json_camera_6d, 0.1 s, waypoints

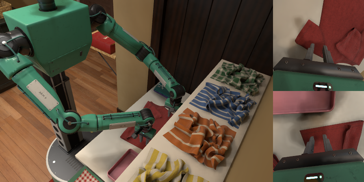R 45 291 1158, -3 75 66, -86 -35 37, 27. L 231 162 1309, -3 75 66, -86 -36 36, 27. Base. Camera 1812, 3 -75 -66
{"right": {"position": [0.045, 0.291, 1.158], "rotation": [-0.508, 0.555, -0.659, -0.861, -0.353, 0.366], "gripper": 0.027}, "left": {"position": [0.231, 0.162, 1.309], "rotation": [-0.505, 0.556, -0.660, -0.863, -0.356, 0.359], "gripper": 0.027}, "base": [0.000, 0.000, 0.000]}

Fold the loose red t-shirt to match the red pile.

{"right": {"position": [0.066, 0.304, 1.152], "rotation": [-0.507, 0.556, -0.659, -0.862, -0.350, 0.367], "gripper": 0.027}, "left": {"position": [0.263, 0.182, 1.300], "rotation": [-0.463, 0.573, -0.677, -0.886, -0.325, 0.331], "gripper": 0.027}, "base": [0.000, 0.000, 0.000]}
